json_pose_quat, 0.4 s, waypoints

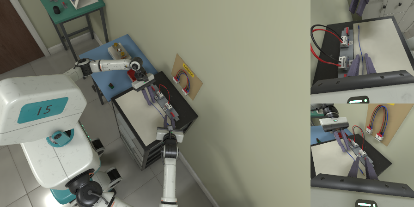R 550 -108 89, 53 64 -56, 77 -64 0, 23. L 546 52 17, 3 -62 -79, -100 -4 0, 21. Base. Camera 191 -350 1128, 30 31 -90, 83 -56 8
{"right": {"position": [0.550, -0.108, 0.089], "rotation": [0.202, -0.799, -0.375, -0.424], "gripper": 0.023}, "left": {"position": [0.546, 0.052, 0.017], "rotation": [0.226, 0.683, -0.653, 0.236], "gripper": 0.021}, "base": [0.000, 0.000, 0.000]}

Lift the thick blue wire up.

{"right": {"position": [0.551, -0.109, 0.089]}, "left": {"position": [0.546, 0.051, 0.015], "rotation": [0.224, 0.681, -0.656, 0.235], "gripper": 0.006}}
